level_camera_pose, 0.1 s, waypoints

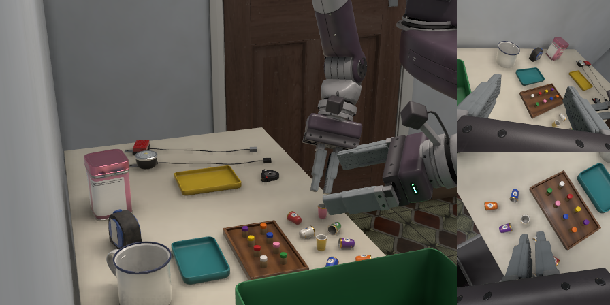R 156 495 1026, -23 85 -48, -97 -21 10, 12. L 150 381 805, -85 36 38, 32 -22 92, 94. Camera 1394, -1 38 92, 100 2 0
R539624507477585452403479510012 L537595451415536538532478592094

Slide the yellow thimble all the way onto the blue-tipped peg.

R540635501481582446406500533012 L537595452415536538533478592094
